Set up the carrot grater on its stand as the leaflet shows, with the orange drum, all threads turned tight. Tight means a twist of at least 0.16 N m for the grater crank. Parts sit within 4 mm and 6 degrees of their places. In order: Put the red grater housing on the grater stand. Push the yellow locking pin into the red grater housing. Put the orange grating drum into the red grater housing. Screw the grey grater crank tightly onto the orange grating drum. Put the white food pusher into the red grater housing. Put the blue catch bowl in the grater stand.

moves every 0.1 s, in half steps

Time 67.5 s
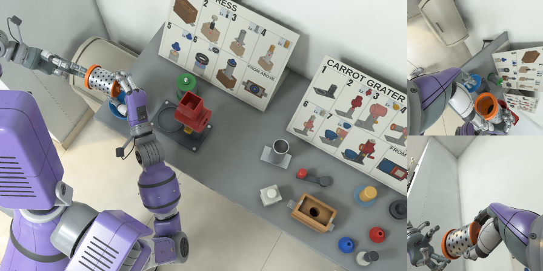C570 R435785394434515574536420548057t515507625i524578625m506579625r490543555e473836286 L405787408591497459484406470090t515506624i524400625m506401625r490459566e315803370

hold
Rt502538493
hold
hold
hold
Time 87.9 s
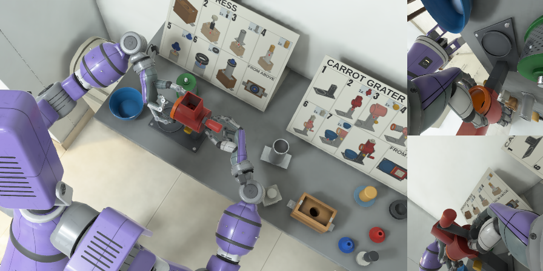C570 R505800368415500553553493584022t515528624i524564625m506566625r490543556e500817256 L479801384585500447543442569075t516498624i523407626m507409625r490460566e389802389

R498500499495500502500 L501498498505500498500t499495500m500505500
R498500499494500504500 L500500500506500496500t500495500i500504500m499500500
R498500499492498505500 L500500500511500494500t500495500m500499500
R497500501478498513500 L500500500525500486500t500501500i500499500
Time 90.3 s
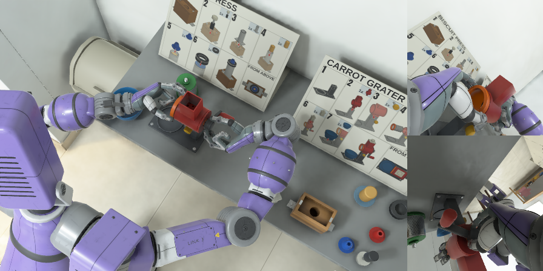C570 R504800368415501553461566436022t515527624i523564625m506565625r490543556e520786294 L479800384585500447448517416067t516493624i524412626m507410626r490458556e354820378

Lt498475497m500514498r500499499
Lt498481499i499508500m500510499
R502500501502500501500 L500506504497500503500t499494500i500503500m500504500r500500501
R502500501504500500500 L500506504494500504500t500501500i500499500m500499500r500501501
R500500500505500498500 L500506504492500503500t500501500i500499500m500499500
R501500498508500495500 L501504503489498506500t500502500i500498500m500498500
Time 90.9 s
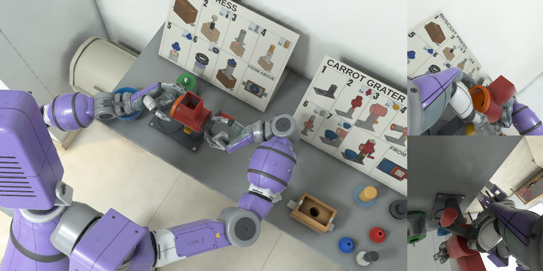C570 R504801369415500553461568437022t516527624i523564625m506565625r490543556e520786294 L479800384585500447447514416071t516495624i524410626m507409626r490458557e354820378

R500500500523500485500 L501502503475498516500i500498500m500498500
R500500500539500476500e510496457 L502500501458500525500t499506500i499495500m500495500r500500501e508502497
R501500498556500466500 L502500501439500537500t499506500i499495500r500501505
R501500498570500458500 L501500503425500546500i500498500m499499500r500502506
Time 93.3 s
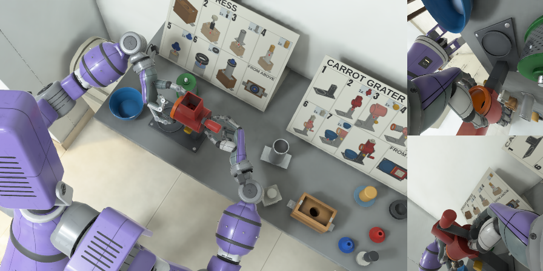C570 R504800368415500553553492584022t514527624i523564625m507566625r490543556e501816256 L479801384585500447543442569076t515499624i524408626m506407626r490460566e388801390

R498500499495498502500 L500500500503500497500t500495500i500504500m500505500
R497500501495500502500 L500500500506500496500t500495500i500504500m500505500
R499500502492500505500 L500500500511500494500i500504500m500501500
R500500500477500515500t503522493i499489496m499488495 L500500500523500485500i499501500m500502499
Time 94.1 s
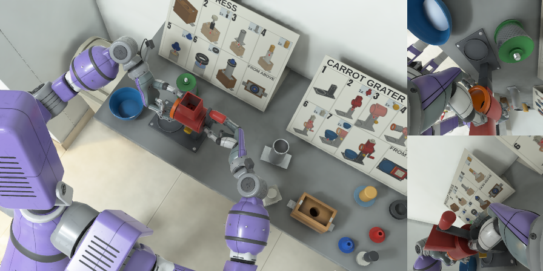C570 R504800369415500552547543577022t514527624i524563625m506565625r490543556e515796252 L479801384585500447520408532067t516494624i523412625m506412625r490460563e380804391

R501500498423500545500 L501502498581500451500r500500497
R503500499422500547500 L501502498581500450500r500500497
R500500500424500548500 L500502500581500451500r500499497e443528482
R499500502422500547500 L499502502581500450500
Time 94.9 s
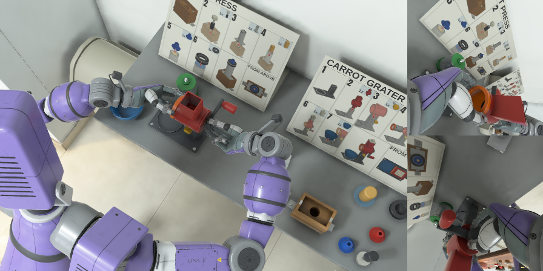C570 R504801369415500553488597481022t515527624i524564625m506565625r490543556e522786278 L479800384585500447454451426067t516494624i524413626m506412626r490458557e358818380

R498498499425500546500 L499506502581500451500
R499500502436500540500 L499504504568498457500
R500500500452500531500 L499506502553498467500
R500498500472500517500 L499506502531500482500
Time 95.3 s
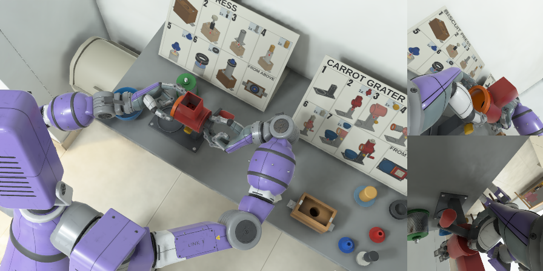C570 R504800369415500553462569439022t515527624i524564625m507565625r490543556e520785293 L479800384585500447447511416067t516494624i524413626m506412626r490458556e354820378

L501506503508500495500
R500500500 Lt498476498r500499500
R500502500502500501500 L501504503
R500500500
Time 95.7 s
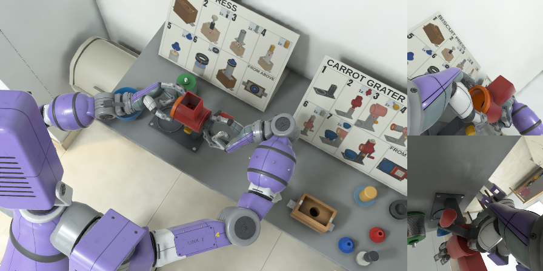C570 R504801369415500553460566436022t516527624i524564625m507565625r490543556e520785294 L479800384585500447448517417067t516494624i524412626m506411626r490457556e354819378

Lt498482499i499509500m500510499
Lt500494500i500503500m500503500
R500500500503500497500 L501504503495500502500t500501500i500499500m500499500
R500500500506500496500 L501504503492500505500t500501500i500499500m500499500
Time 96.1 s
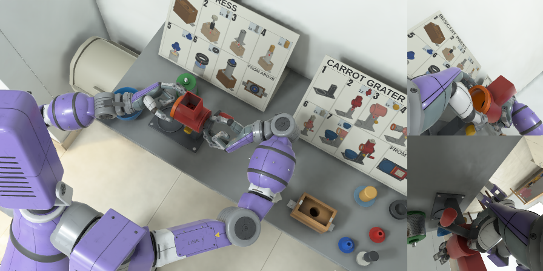C570 R504800369415500552461567437022t516527624i524564625m507565625r490543556e520785294 L479800384585500447447515416070t516495624i525411626m506410626r490457556e354819378

R500500500510500495500 L501504503488500508500t500501500i500498500m500498500
R500500500522500487500 L501502503475498514500t500502500i500498500m500498500
R500500500539502476500 L499500502458498525500t500506500i500494500m500495500r500501501e508508495
R501500498556502466500e513498438 L500500500441500537500t499506500i499494500r500502505
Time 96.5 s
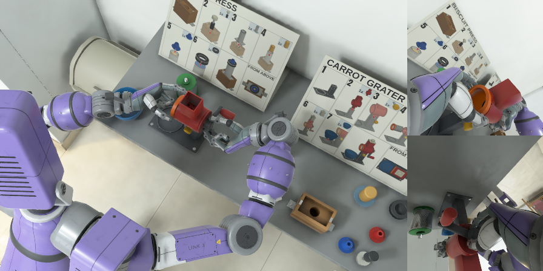C570 R504801369415500553471584454022t516527624i524564625m507565625r490543556e521786289 L479801384585500447448486416079t516500624i525406626m506406626r490457557e354820377

R501500498570500458500 L500498500425500546500t499504500i499497500r500501505
R500500500575500454500 L501498498419500550500t499501500r500501505
R500500500578500453500 L500502500418500552500r500501505
R503498499575500454500 L499502502421500551500r500501504e543460540
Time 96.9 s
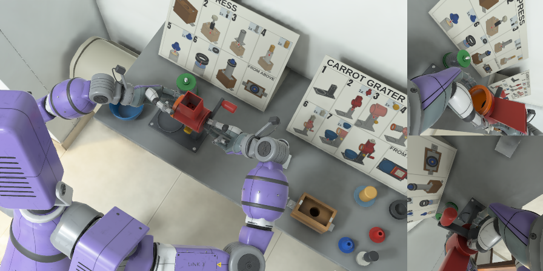C570 R503801369415500552504600507022t516527624i524564625m507565625r490543556e522786272 L479801384585499447465425444083t515502624i524404626m506405626r490459564e361816382

R501500498578500453500 L500500500419500550500r500501503
R500500500578502453500e489498423 L500500500418500552500
R500500500575502454500 L501500498421502551500
R500500500578500453500 L500500500419500550500
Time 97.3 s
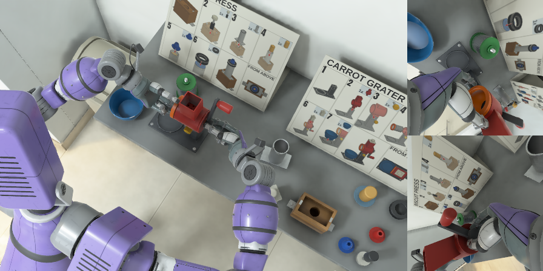C570 R503800369415501553537571559022t516527624i524564625m507565625r490543556e519787256 L479801384585500447501400502083t515502624i524404626m506405626r490460566e373808389

R500500500577500456500 L500500500419500549500
R500500500577500455500 L500500500419500550500
R503500499575500454500 L502500501421500549500
R503502499564502460500 L500500500433500541500
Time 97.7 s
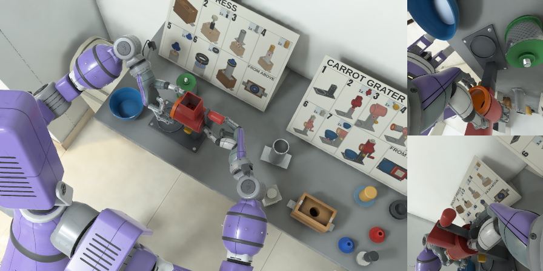C570 R504800369415500553552513584022t516527624i524564625m507565625r490543556e510803252 L479801384585500448535426557083t515502624i524404626m506405626r490460566e384803390

R500502500553502469500 L500500500447500533500
R498500499531500482500 L500500500469500518500
L500500500490500505500
hold
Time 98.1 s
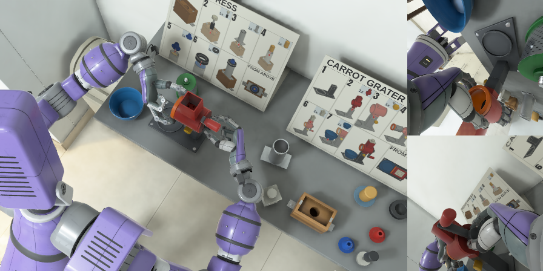C570 R504800369415500553553491584022t516527624i524564625m507565625r490543556e501816256 L479800384585500447543443570083t515502624i524404626m506405626r490460566e389802389

L500502500
Lt500497500i500502500m500502500
L500500500503500499500t500495500i500504500m500504500
R499500502497500501500 L500500500i500504500
R499500502497500503500 L500500500503500499500t500496500i500504500m500504500
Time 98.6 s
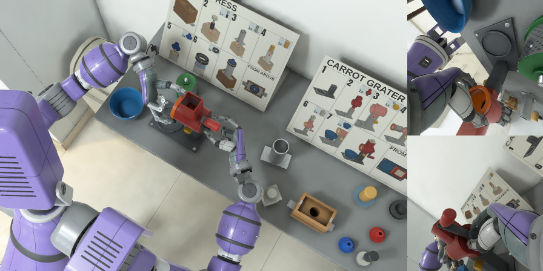C570 R504801369415500553553492584022t516527624i524564625m507565625r490543556e502816256 L479801384585500447543442569075t515498625i524408626m506408626r490460566e388802389

R500500500497498503500 L500500500505500498500t500496500i500504500m500504500
R498500499494498504500 L500500500506500496500t500496500i500504500m500505500
R498500499490500505500 L500500500509500493500t500501500i500504500m500501500
R498500499478500513500 L500500500525500486500t500492500i500503500m500503499r500500499
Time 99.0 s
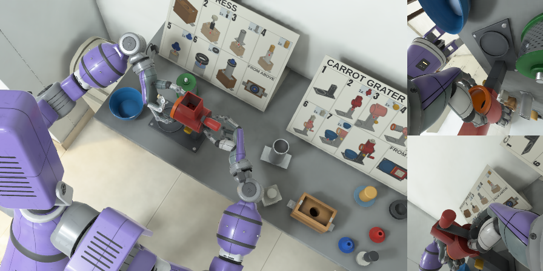C570 R503800369415500553553498585022t515527624i524564625m507565625r490543556e503813255 L479801384585500447541437566070t516496624i524411625m506411626r490460566e388802390

R500500500461500524500 L500500500542500475500t500482499i499506500m500507498r500500497
R497498501442498536500 L500500500561500463500t500474498i499510500m500511498
R498500499430500544500 L500502500575500454500t500476498r500500497
R501500498422500547500 L500502500584500448500t500475498i499513500m501514499r500500497
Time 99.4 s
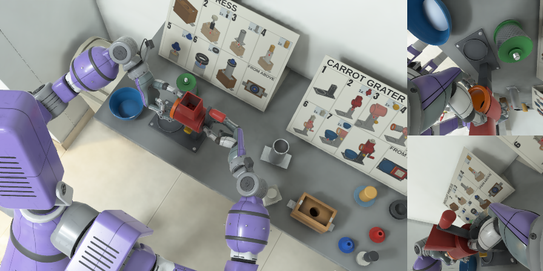C570 R503800369415500552547544577022t515527624i524564625m507566625r490543556e515794252 L479801384585500448519407531067t516494624i524412625m506411625r490460563e380805390

R500500500419500549500 L500500500586500449500e440522494
R502500501419502549500 L500502500584500448500r500500497
R502500501419500550500 L500502500584500448500
R500500500419500549500 L498502499586500449500i499511499m500512498r500499497
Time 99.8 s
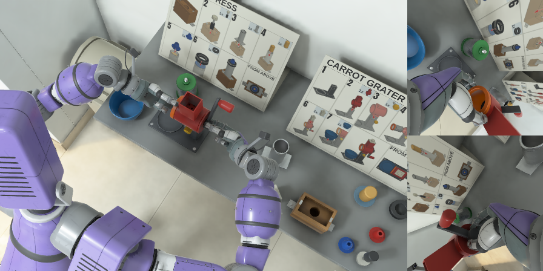C570 R503801369415500553521592534022t515527624i524564625m507565625r490543556e521786261 L479800384585499447480407469067t516495624i524413626m506413626r490460559e368811387

R500498500422500547500 L497502501583500450500
R500498500433500541500 L499502502572500457500
R500498500447498533500 L499504502556498466500t498474497r500499499
R500498500469498520500 L499504502531498480500
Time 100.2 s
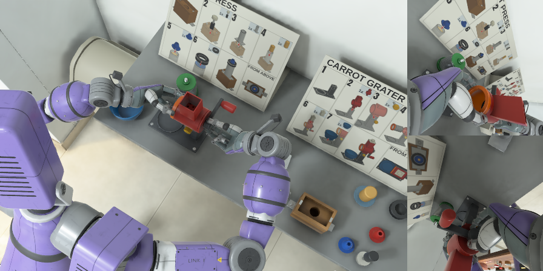C570 R503801369415500553490598484022t516527624i524564625m507565625r490543556e522786277 L479800384585500447455447428067t516495624i524413625m506413626r490459557e359818381

L499504502509498493500
Lr500499499
hold
Lt499481499i499508500m500509499
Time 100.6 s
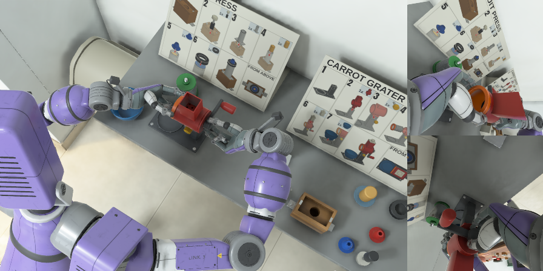C570 R503800369415500552488597479022t516527624i524564625m507565625r490543556e522786278 L479800384585499447453453425067t516494624i524413625m506412625r490457556e358819379

R500500500503500499500 L500504504497500503500t500494500i500503500m500503500
R500500500503500497500 L500504504494500504500t500501500i500499500m500499500r500501501
R500500500505500498500 L499504502492500503500t500501500i500499500m500499500
R501500498508502497500 L499504502489500506500t500501500i500498500m500498500
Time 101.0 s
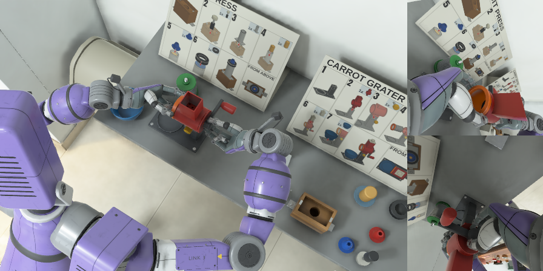C570 R503801369415500552489598482022t516527624i524564625m507565625r490543556e522786278 L479801384585499447454449428071t516497624i524411625m506411626r490458557e359819380

R501500498514502492500 L499502502477498517500t500502500i500498500m500498500e510486514
R500500500519500490500 L500498500460498526500t500505500i500494500m500495500r500500501
R500500500525500486500 L502500501439500537500t499505500m500495500r500501505
R500500500528500483500t500523492i498489497 L502500501425500544500t499503500r500501505
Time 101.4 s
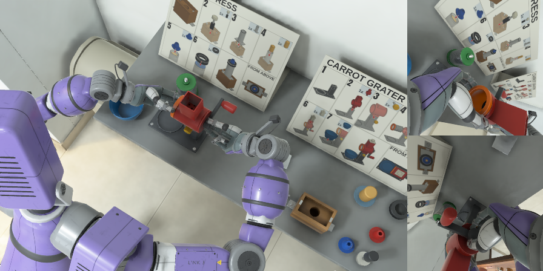C570 R503801369415500553499600498022t516527624i524564625m507565625r490543556e522786273 L479801384585499448470418452081t516502624i524405625m506405626r490459560e363815384

R500498500528500483500e501494468 L500498500430500544500i499499500r500501506
R500500500522500487500 L499498497446502535500r500501505
R500500500511500494500 L500498500469502520500
Lr500500502
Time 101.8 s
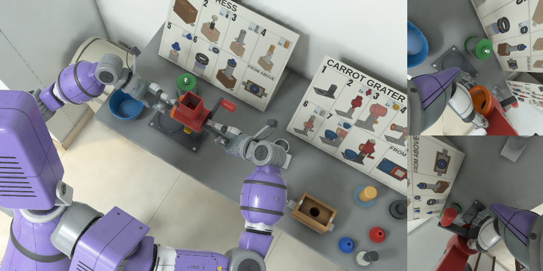C570 R503801369415500553507599510022t516528624i524564625m507566625r490543556e522785268 L479801384585500447489402483082t515502624i523405625m506405626r490460565e371810388

hold
R498500499502500501500
hold
R501498498500500500500
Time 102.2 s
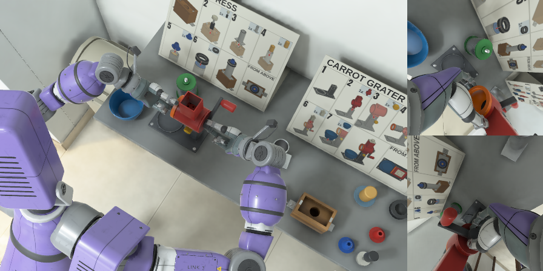C570 R503801369415500553507599511022t516528624i524564625m507566625r490543556e522786268 L479800384585500447489402483082t515502624i523405625m506405626r490460566e371810388

hold
R500500500
Lt500498500i500502500m500501500
Lt500494500i500506500m500504500
R500500500499500502500
R500500500497500503500 L500502500503500499500t499495500i500506500m500505500e493496502
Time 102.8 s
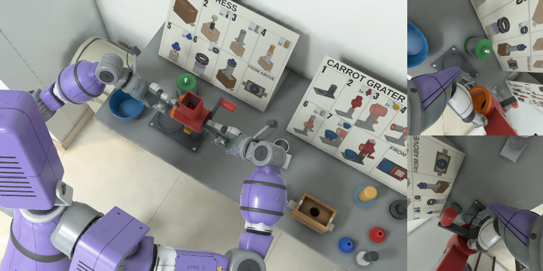C570 R503801369415500553506599510022t516528624i524564625m507566625r490543556e522785268 L479801384585500447489402483074t516498624i523410625m506408626r490460566e371810388

Rt499522493 L500502500505500498500t499498500i500506500m500505500
R500500500495500502500 L498500499506500496500t499500500i500506500m500505500
R500500500492500505500 L499500497506500496500i501500500m500505500
R500500500486500510500 L500500500514500490500t500499500i500499500m500505499
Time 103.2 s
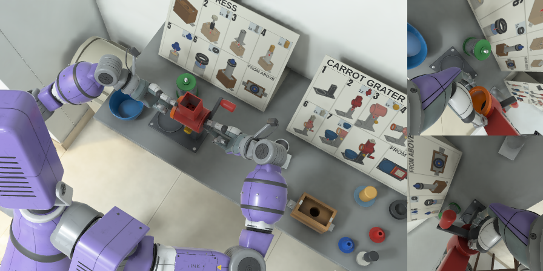C570 R503801369415500553504600506022t514528624i524564625m507566625r490543556e522785270 L479801384585500447487403479070t515499624i524413625m506413626r490460566e369810388

R498500499477500515500 L500500500525500486500t500492500i500504500m500502499
R498498499464500523500 L500500500536500477500t500482500i499509500m500506499r500500497
R500498500453500529500t504522493i498490497 L500500500547500471500t501474499i499513500m500509499
R499500502453500529500 L500500500548500469500i499514500m500510499r500500497
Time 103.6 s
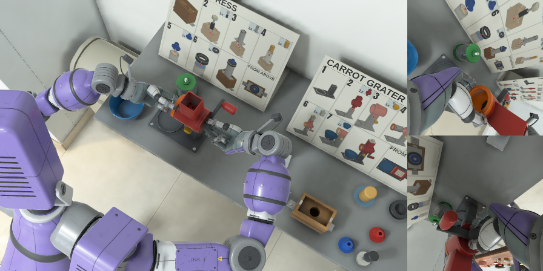C570 R503801369415500553488597480022t513528624i524564625m507567625r490543556e522785278 L479801384585500447472415455067t516496624i524413625m506415625r490460564e365813386

R500500500460498526500 L500500500540500474500t500474498i499515499m500511498r500500497
R498498499471498521500t507522493m499486495 L500500500531498482500r500500497
R498498499480500514500 L499498502522498487500t497475498r500500497
R498498499488500508500 L499498502514500492500r500499497
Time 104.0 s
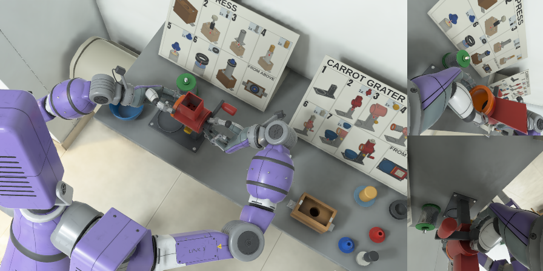C570 R503801369415500553474587458022t510528624i524563625m507568626r490543556e522785285 L479801384585500447460433437066t518496625i523413625m505415625r490460560e361817382

Rt510522493m498485494
R499498497497500501500 Lt495474498i500515499r500499498
Rt512522493
Lr500499498
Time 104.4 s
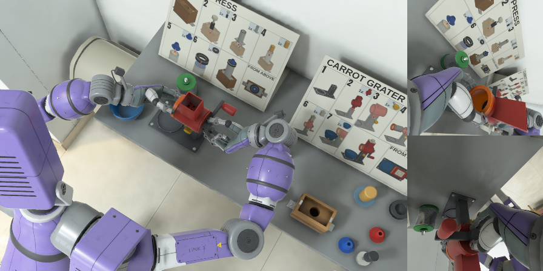C570 R503801369415500553473586456022t510528624i524563625m506568626r490543556e522785286 L479801384585500447459435436066t517496625i523413625m505415625r490458557e361817382

L500500500503498499500
Lt495474497r500499499
Rt513522493i497490497
hold
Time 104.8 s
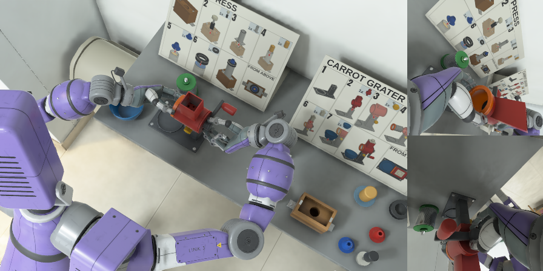C570 R503801369415500553473586456022t511528624i525563625m506567626r490543556e522785286 L479801384585500447460435436066t516496624i523414625m505415625r490457556e361817382

R498500499496500505500 Lt495474498m502510499
R498500499489500506500
R498498499486500510500t513522493m500485494
R498498499483500511500 Lt494474497i500514499
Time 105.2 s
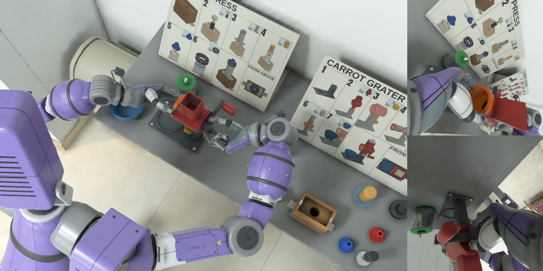C570 R503801369415500553469581450022t511528624i525563625m506568626r490543556e521785288 L479801384585500447460435436066t516496624i523414625m506416625r490457556e361817382

R499498497486500510500t514523493
R499498497488500508500
Rt515523492m499484493
hold
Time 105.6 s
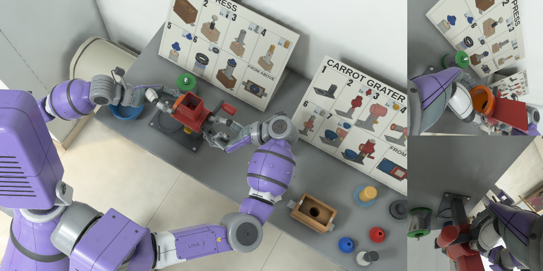C570 R503801369415500553466577445022t511528624i525562625m506568626r490543556e521785290 L479801384585500447460435436066t516496624i523414625m506416626r490457556e361817382

R499498497497500503500
Lt493474498
hold
hold
Rt510515496i498493498m500489496
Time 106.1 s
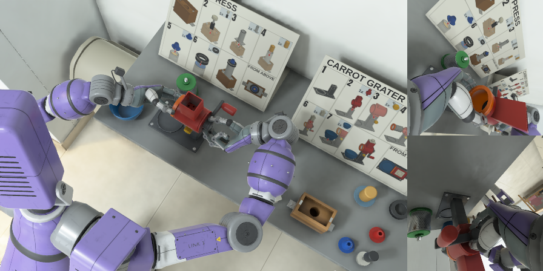C570 R503801369415500553465576445022t511528624i525563625m506568626r490543556e521785290 L479801384585500447460434436066t516496624i523414625m506416626r490457556e361817382

Rt503503499i499498499m500497499
Rt500499500i500501500m500501500
R499500497500498500500t500499500i499502500m500501500
R500498496500498500500t500499500i500503500m500501500
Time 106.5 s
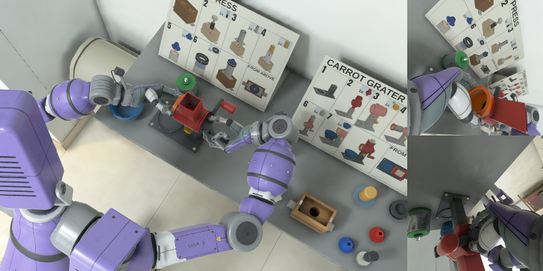C570 R503801369415500552466576445027t511526624i525565625m506569626r490543556e521785291 L479801384585500447460435435066t507495624i525415625m507414626r490457556e361817382

R501500496t500499500i500502500m500502500 Lt504475498m500511498
R514500490t501494500i499507500m500506500r500499502 Lt507475499
R529500481t503488500i499514500m500511500r500499505
R546498468501502498500i498513499m500508499r500499505
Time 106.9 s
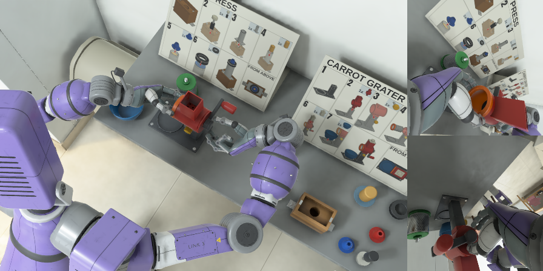C570 R508800366415500553466576444045t513517624i525576625m506578626r490542559e521784290 L479801384585500447460436435066t511496624i525414625m507415625r490457556e361817382

R558498460503502493500t502494500i499507500m500504499r500499506 Lt505474498m499511498
R552498458508500486500i499501500r500499505
R537496459512500479500r500499504 L500498500497500501500
R525496456513500471500i500499500 L498498499481500510500
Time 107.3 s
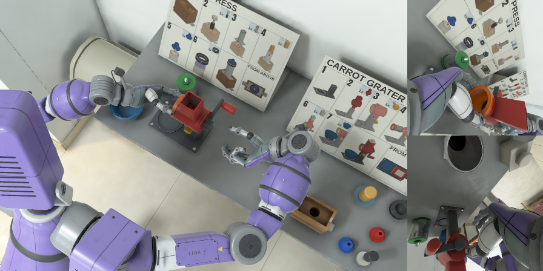C570 R518800357416507554475583450051t514514624i523580625m506580625r490540565e523781283 L479801384585500448461433437066t513496624i525414625m506415625r490457556e361817382

R520496454513500466500r500500501 L498498499461500524500t504474498
R520498452509500465500 L500498500441500537500e534468530
R520500452507498464500 L502500501425500544500
R520500452505498465500 L500500500419502549500
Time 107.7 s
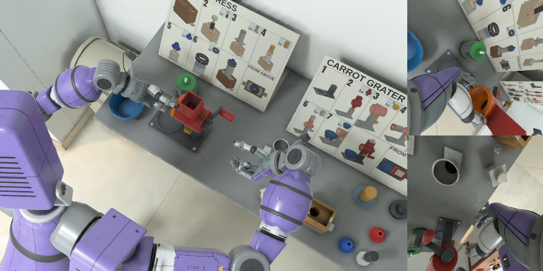C570 R522800346420526554500590456051t514514624i524579625m506580625r490540566e524777268 L479801384585500448485404477066t514496624i525414625m506415625r490457556e368811387

R520500452503496465500 L500498500419502550500
R522502453501496464500 L500498500419500550500
R522502455499496463500 L502498501419500549500
R522502459496494464500 L502500501428500543500t504474498i498514499
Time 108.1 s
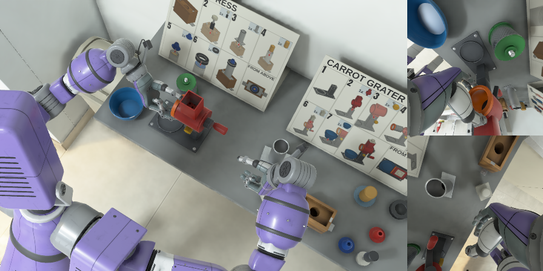C570 R527802336428547552526586457051t514514624i524579625m506580625r490540566e523771257 L479800384585500447522409536066t514496624i524414625m506415625r490457556e379805390

R523500462496494464500 L502500501445500532500
R522500465496492464500 L501502503469500518500
R521500467494492466500 L499502502
R521500472494492466500
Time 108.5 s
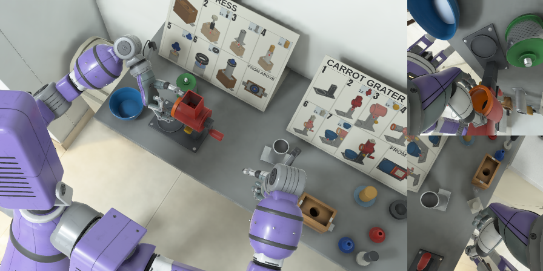C570 R533803328441567546550575456051t514514624i524579625m506580625r490540566e521767249 L479801384585500447533421552066t515496624i524414625m506415625r490457556e384803390

R523500474494490466500
R521500478494490466500
R520500482493490467500
R521502484491490467500
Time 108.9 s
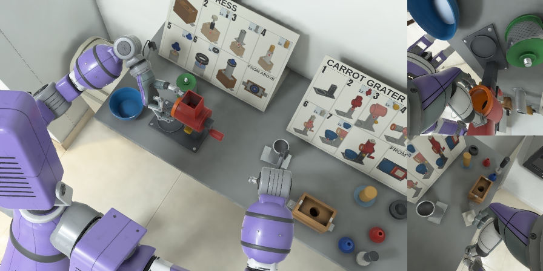C570 R538803323457582538571556457051t514514624i524579625m506580625r490540566e520764245 L479801384585500447532421552066t515496624i524414625m506415625r490457556e384803390

R520502486491490467500
R519504488493488467500
R518506492491486467500
R517506494491486467500
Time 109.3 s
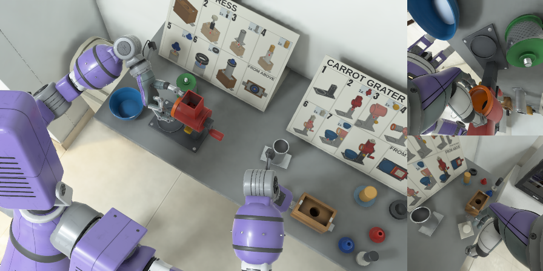C570 R543804320477593529586534462051t514514624i524579625m506580625r490540566e519763243 L479801384585500447532421552066t515496624i524414625m506415625r490457556e384803390

R518508498491486467500
R515510499492486469500
R512510502493486474500
R510508502495490479500
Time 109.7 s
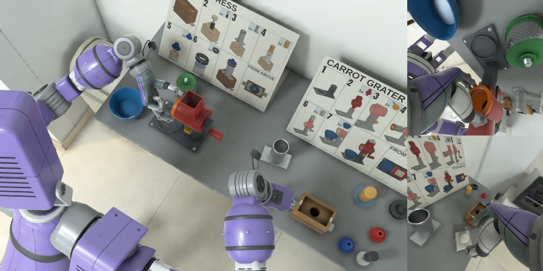C570 R547807320495597522595512470051t515514624i524579625m506580625r490540566e518763242 L479801384585500447532421552066t515496624i524414625m506415625r490457556e384803390

R507508503497494486500
R504504501498496493500
hold
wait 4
Lt505474498m500510499
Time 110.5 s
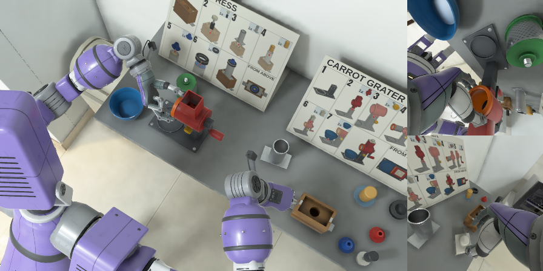C570 R548807320499598521596507472051t514514624i524579625m506580625r490540566e518763241 L479801384585500447532421552066t515496624i524414625m506415625r490457556e384803390

R502500501
hold
hold
hold
Rt501505500i500496500m500495500 Lt502487500i499507500m500505499
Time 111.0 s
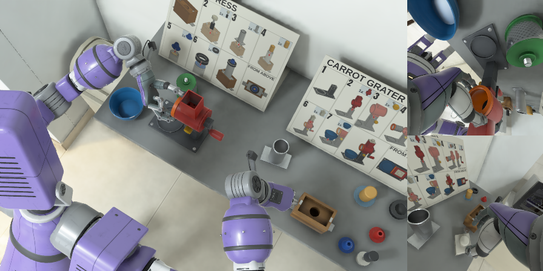C570 R548807320499598521596507472051t515514624i524579625m506580625r490540566e518763241 L479801384585500447532421552066t515496624i524414625m506415625r490457556e384803390

Rt501506500i500497500m500498500 Lt499500500i500501500m500501500
Rt500502500i500499500 Lt500501500i500499500m500499500
Rt500503500i500498500m500498500 Lt501501500i500498500m500498500
Rt501511498i500494499m500493499r500500498 L499500502t501501500i500498500m500498500
